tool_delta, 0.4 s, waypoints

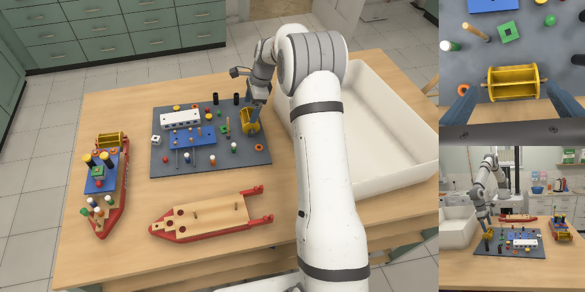R 77 690 690, -19 98 -3, -11 0 99, 94. Base. Camera 796, -4 79 61, 100 5 0

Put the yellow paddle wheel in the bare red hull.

R493503533499500500500 B500500500
